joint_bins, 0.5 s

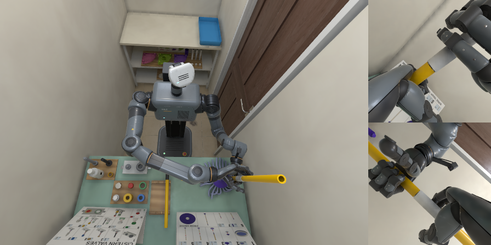R joints 95 23 -73 74 -1 20 7, 554 318 1338, 61 79 0, -79 61 0, 45, tips 16 16 124, 26 78 125, 6 78 125, -15 78 121. L joints 7 20 16 139 39 -65 85, 557 262 1221, 57 -81 -12, -81 -58 6, 33, tips 17 9 123, 24 -39 67, 6 -41 65, -13 -38 60. Torso joints 684. Base. Camera 616 6 2051, -44 5 -90, -1 100 6

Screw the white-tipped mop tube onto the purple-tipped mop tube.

122 138 129 141 125 126 129 119 128 128 128 128 128 128 128 128 128 128 128 128 129 112 113 120 113 154 123 88 128 128 128 128 128 128 128 128 128 128 128 128 128 128 128 128
